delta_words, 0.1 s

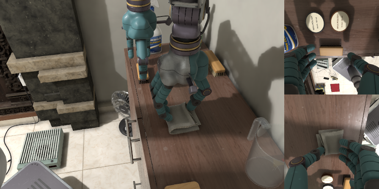R 107 579 574, 0 100 2, -99 1 -12, 59, tips 0 -44 231, 37 42 234, 0 43 234, -37 44 234. L -25 555 811, -1 100 0, 10 0 -99, 131, tips 0 81 232, 37 -78 235, 0 -78 235, -37 -78 234. Camera 631, -2 67 74, 100 4 0

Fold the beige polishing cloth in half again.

R right 1 up 10 near 11 tipaway 0 open 1t500500500i500500500m500499500r500500500 L right 1 down 1 tipaway 0 open 1t500501500i500500500m500500500r500500500
